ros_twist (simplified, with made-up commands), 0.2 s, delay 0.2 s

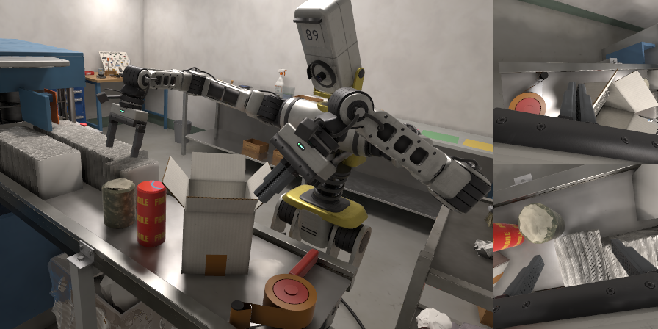R 512 -413 189, 27 2 -96, 8 -100 0, 107. L 573 149 276, 46 -41 -79, -21 -91 36, 3. Base. Camera 1035 467 541, -74 -58 -36, -64 76 10

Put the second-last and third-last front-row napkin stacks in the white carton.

right_twist: {linear: {x: 0.016, y: 0.001, z: -0.109}, angular: {x: -0.04, y: 0.25, z: 0.00}}
right_gripper: {position: 0.104}
left_twist: {linear: {x: 0.000, y: 0.000, z: 0.000}, angular: {x: 0.00, y: 0.00, z: 0.00}}
left_gripper: {position: 0.007}
cmd_vel: {linear: {x: 0.000, y: 0.000}, angular: {z: 0.00}}
